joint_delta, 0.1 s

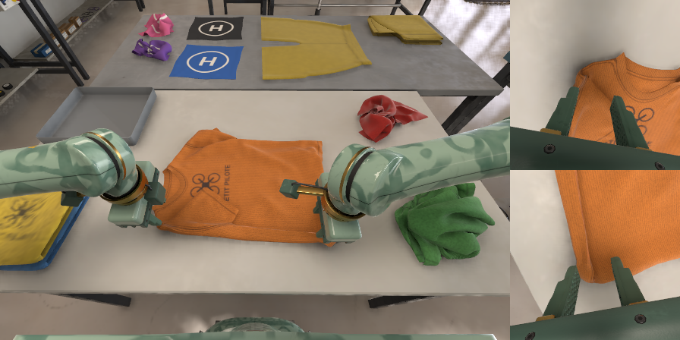R joints 92 40 -103 139 97 -101 42, 340 -137 82, 15 0 -99, 99 0 15, 40. L joints 77 57 -85 136 97 -106 23, 369 212 77, 14 0 -99, 99 1 14, 40. Torso joints 291. Base. Head 0 54. Camera 158 0 516, 59 0 -81, 0 -100 0

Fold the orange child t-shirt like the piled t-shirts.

R521515526450564515420501 L531489514451564491465503
